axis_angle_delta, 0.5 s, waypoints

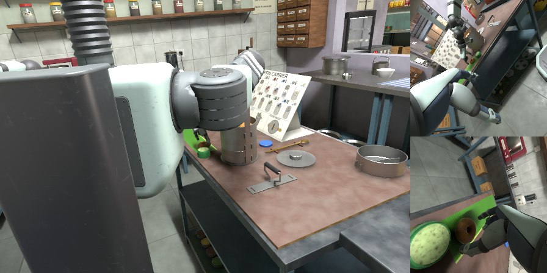R 638 -72 827, 16 -15 -98, 71 71 0, 47, tips 12 -1 104, 12 80 105, 6 37 62, -8 34 55. L 438 310 970, 0 -2 -100, -38 92 -2, 81, tips 13 10 103, 20 -89 104, 5 -89 105, -8 -34 56. Base. Camera -398 -259 1268, 91 16 -37, 13 -99 -9

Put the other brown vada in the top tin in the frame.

right position: 0.0 0.1 -2.3; rotation: 0.31 -0.91 0.26 0.1; gripper: 4.4; thumb: 0.0 0.3 0.0; index: 0.0 -0.2 0.0; middle: -0.1 0.0 -0.1; ring: 0.0 0.0 -0.1
left position: 0.0 0.0 0.0; rotation: 0.89 -0.44 -0.09 0.1; thumb: 0.0 0.0 0.0; index: 0.0 0.0 0.0; middle: 0.0 -0.1 0.0; ring: 0.0 0.0 0.0
base: 0.0 0.0 0.0
